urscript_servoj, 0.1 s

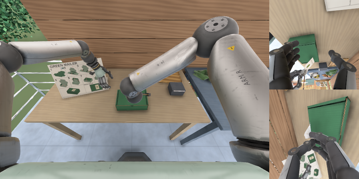R joints 111 1 -119 116 -72 -31 24, 536 4 961, 66 1 -75, -75 -2 -66, 0, tips 0 -5 143, 23 -4 143, 0 8 147, -23 -2 143. L joints 108 32 -127 73 -51 38 -54, 653 202 959, 0 -38 -93, 97 -21 8, 84, tips 0 52 145, 23 -50 147, 0 -50 147, -23 -50 147. Torso joints 737. Base. Head 0 49. Camera 134 0 1461, 66 0 -75, 0 -100 0
servoj([1.9449, 0.0211, -2.0755, 2.0327, -1.2560, -0.5399, 0.4255]) # right
rq_move(255) # right
set_thumb([0.000, -0.005, 0.143]) # right
set_index([0.023, -0.004, 0.143]) # right
set_middle([0.000, 0.008, 0.147]) # right
set_ring([-0.023, -0.002, 0.143]) # right
servoj([1.8844, 0.5621, -2.2090, 1.2715, -0.8824, 0.6635, -0.9449]) # left
rq_move(85) # left
set_thumb([0.000, 0.052, 0.145]) # left
set_index([0.023, -0.050, 0.147]) # left
set_middle([0.000, -0.050, 0.147]) # left
set_ring([-0.023, -0.050, 0.147]) # left
set_torso([0.737])
set_base([0.000, 0.000, 0.0000])
set_head([-0.0013, 0.8506])

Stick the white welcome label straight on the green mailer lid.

servoj([1.9288, 0.0252, -2.0882, 2.0145, -1.2376, -0.5544, 0.4018]) # right
set_thumb([0.000, 0.002, 0.141]) # right
set_middle([0.000, -0.009, 0.139]) # right
set_ring([-0.023, -0.001, 0.143]) # right
servoj([1.8821, 0.5227, -2.2001, 1.2689, -0.9034, 0.6217, -0.8883]) # left
rq_move(84) # left
set_thumb([0.000, 0.051, 0.145]) # left
set_index([0.023, -0.050, 0.146]) # left
set_middle([0.000, -0.051, 0.147]) # left
set_ring([-0.023, -0.051, 0.147]) # left
set_base([0.000, 0.000, 0.0002])
set_head([-0.0024, 0.8517])
